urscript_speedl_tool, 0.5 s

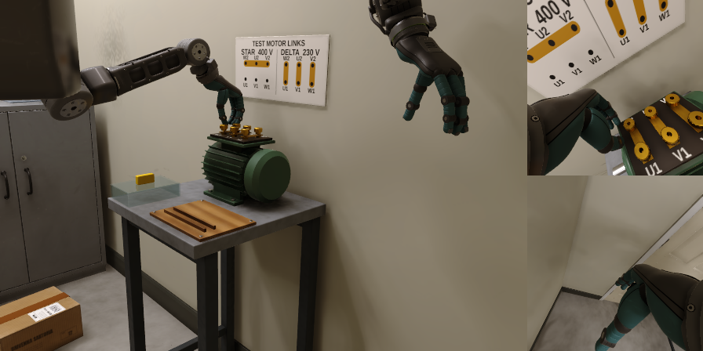R 288 93 735, 2 100 4, 41 3 -91, 96, tips 15 -12 123, 21 106 124, 4 106 125, -13 107 122. L -91 179 1261, 6 100 -6, -73 1 -68, 21, tips 14 -29 124, 21 -65 125, 4 -65 125, -12 -65 122. Base. Camera 370, 1 26 97, 100 -2 0

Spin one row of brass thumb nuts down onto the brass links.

speedl(in_tool([0.000, 0.000, 0.000, 0.00, 0.00, 0.00]), a=5) # right
rq_move(0) # right
set_thumb([0.000, 0.000, 0.000]) # right
set_index([0.000, 0.000, 0.000]) # right
set_middle([0.000, 0.000, 0.000]) # right
set_ring([0.000, 0.000, 0.000]) # right
speedl(in_tool([0.179, 0.014, 0.015, 0.00, 0.00, 0.00]), a=5) # left
rq_move(199) # left
set_thumb([0.001, 0.002, 0.001]) # left
set_index([0.000, 0.000, 0.000]) # left
set_middle([0.000, 0.000, 0.000]) # left
set_ring([0.000, 0.000, 0.000]) # left
set_base([0.000, 0.000, 0.000])
